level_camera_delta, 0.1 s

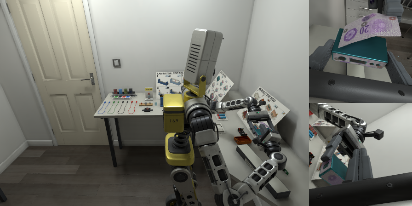R 542 565 791, 15 -19 97, 20 -96 -22, 0. L 581 620 830, -1 42 -91, -100 8 5, 90. Base. Camera 868, -2 45 89, 100 4 0

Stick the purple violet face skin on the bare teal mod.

R501500500501500504500 L500500500500500500460 B500500500
